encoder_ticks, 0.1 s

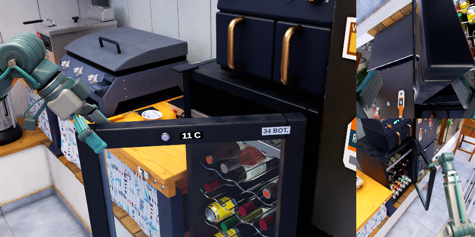R joints 38 124 29 4 8 -90 -11, 492 -300 618, 53 -23 -82, 41 91 1, 96. Torso joints 686. Base. Camera 276 -1023 981, 44 80 -41, 87 -49 -5
2475,3463,29,4,2139,1023,1925,96,686,0,0,2048

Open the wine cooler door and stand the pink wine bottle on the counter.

2592,3442,41,17,2223,1014,1785,96,686,0,0,2048
